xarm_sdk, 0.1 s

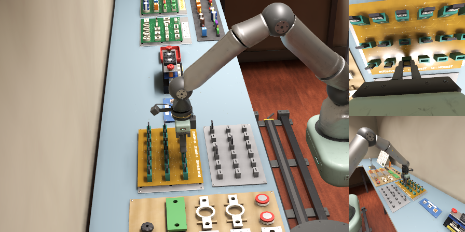R 585 70 861, 0 0 -100, 0 -100 0, 19. Base. Camera 632 1659 1984, -1 -85 -53, -100 4 -4
arm.set_servo_cartesian([585.2, 69.9, 861.4, 180.0, 0.1, 0.3])
arm.set_gripper_position(145)
base.move(0.0, 0.0, 0.0)

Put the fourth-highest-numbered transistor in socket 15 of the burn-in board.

arm.set_servo_cartesian([584.9, 69.9, 859.4, 179.9, 0.0, 0.4])
arm.set_gripper_position(0)
base.move(0.0, -0.1, 0.0)
